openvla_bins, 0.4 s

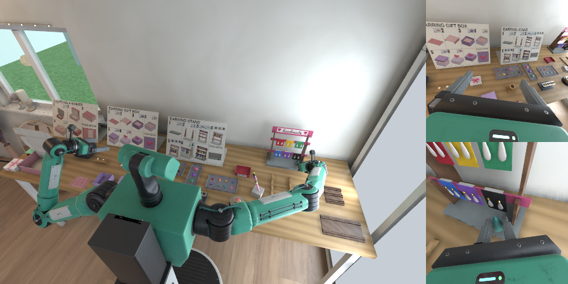R 567 143 1423, -21 -6 97, 96 -21 20, 25. L -594 12 1119, 48 -6 88, 83 36 -43, 110. Base. Camera 1096, -2 -76 -65

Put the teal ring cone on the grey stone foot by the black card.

128 135 134 128 128 128 49 128 128 128 128 128 128 255 128 128 128
